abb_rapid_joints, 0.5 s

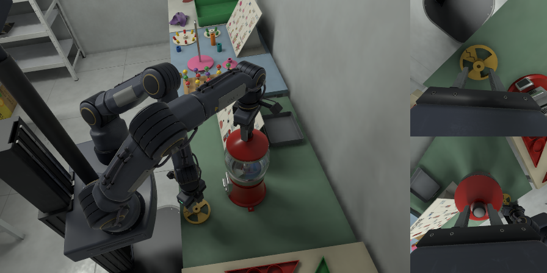R joints -13 39 13 72 -27 80 -103, 531 -84 372, 0 0 -100, -71 -70 0, 40. L joints -41 72 8 102 -48 29 36, 303 -116 68, 0 -1 -100, 82 57 0, 48. Torso joints 580. Base. Camera 299 -638 1050, 11 65 -75, 96 -27 -10
T_ROB_R: MoveAbsJ [-13.4,39.3,13.3,72.2,-27.2,79.6,-102.7], vmax, fine, tool0;
T_ROB_R: g_MoveTo 40.3;
T_ROB_L: MoveAbsJ [-40.7,71.6,7.8,102.2,-48.1,29.3,35.8], vmax, fine, tool0;
T_ROB_L: g_MoveTo 47.6;
Set_torso [579.6];
Set_base [0.0,0.0,0.0];

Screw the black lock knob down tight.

T_ROB_R: MoveAbsJ [-7.9,40.1,22.5,72.6,-32.5,80.9,-145.5], vmax, fine, tool0;
T_ROB_R: g_MoveTo 18.3;
Set_base [-0.1,0.0,0.0];
